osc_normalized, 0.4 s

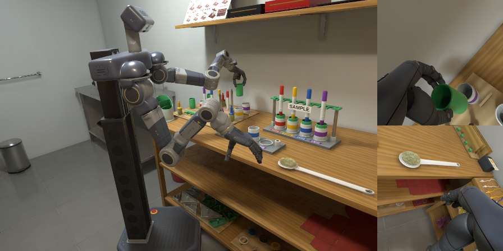R 481 -320 130, 0 0 -100, 100 0 0, 96, tips 15 -12 123, 21 106 124, 4 106 125, -13 107 122, -28 104 102. L 565 562 222, 1 0 -100, -88 -47 -1, 43, tips 15 -18 124, 24 -76 125, 6 -76 125, -10 -41 57, -22 -41 51. Base. Camera 390 -1161 602, -11 93 -36, 99 8 -9

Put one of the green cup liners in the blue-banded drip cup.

[0.001, -0.003, -0.002, 0.000, 0.000, 0.000, -1.00, 0.000, 0.000, 0.000, 0.000, 0.000, 0.000, 0.000, 0.000, 0.000, 0.000, 0.000, 0.000, 0.000, 0.000, 0.000, 0.031, -0.600, 0.016, 0.002, 0.004, -0.207, 0.41, 0.000, 0.000, 0.000, 0.000, 0.000, 0.000, 0.000, 0.000, 0.000, 0.000, 0.000, 0.000, 0.000, 0.000, 0.000, 0.000, 0.000, 0.000]
